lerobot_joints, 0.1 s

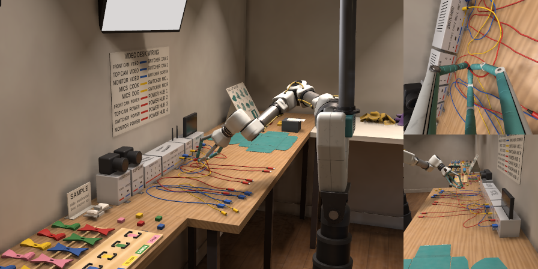R joints 106 62 -123 131 32 -74 -77, 630 -291 111, 68 -22 -70, -67 21 -71, 6, tips 0 -15 201, 6 2 200, -6 2 199. Torso joints 341. Base. Camera -146 1728 717, 35 -91 -22, -93 -36 0
{"j1.pos": 106.0, "j2.pos": 61.8, "j3.pos": -123.4, "j4.pos": 131.4, "j5.pos": 32.5, "j6.pos": -74.0, "j7.pos": -77.5, "grip.pos": 4, "thumb_x.pos": 0.0, "thumb_y.pos": -15.5, "thumb_z.pos": 200.6, "index_x.pos": 5.8, "index_y.pos": 2.4, "index_z.pos": 200.0, "middle_x.pos": -6.4, "middle_y.pos": 2.4, "middle_z.pos": 199.1, "t1.pos": 340.6, "forward.pos": 0.0, "left.pos": 0.0, "turn_left.pos": 0.0}

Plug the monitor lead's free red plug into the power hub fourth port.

{"j1.pos": 106.0, "j2.pos": 62.2, "j3.pos": -123.5, "j4.pos": 131.4, "j5.pos": 32.4, "j6.pos": -73.6, "j7.pos": -77.7, "grip.pos": 0, "thumb_x.pos": 0.0, "thumb_y.pos": -7.0, "thumb_z.pos": 198.2, "index_x.pos": 3.0, "index_y.pos": -2.3, "index_z.pos": 198.7, "middle_x.pos": -2.3, "middle_y.pos": -4.9, "middle_z.pos": 196.5, "t1.pos": 340.6, "forward.pos": 0.0, "left.pos": 19.4, "turn_left.pos": 0.0}
